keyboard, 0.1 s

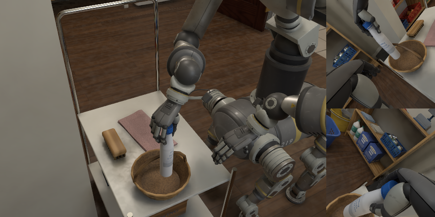R 24 655 650, 0 100 0, -65 0 -76, 26, tips 12 19 104, 18 58 106, 3 58 105, -10 52 103, -23 53 92. L 211 689 619, 0 100 0, 98 0 22, 81, tips 13 10 103, 18 -89 104, 3 -90 105, -11 -90 102, -24 -88 86. Camera 1366, 1 64 77, 100 -2 0

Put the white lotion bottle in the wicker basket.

R> f17 x15
